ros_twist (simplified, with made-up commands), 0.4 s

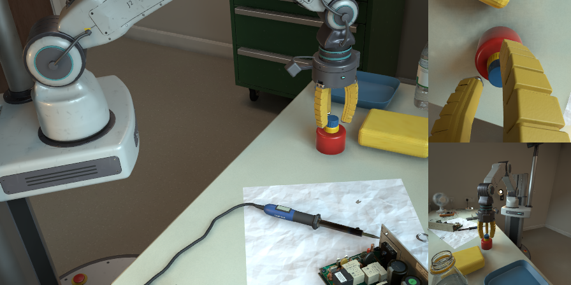R 588 -20 74, 0 0 -100, 0 -100 0, 39. Camera 203 -929 701, 11 82 -57, 98 -19 -9

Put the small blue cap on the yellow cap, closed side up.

twist: {linear: {x: -0.042, y: 0.002, z: 0.163}, angular: {x: 0.00, y: 0.00, z: 0.00}}
gripper: {position: 0.055}
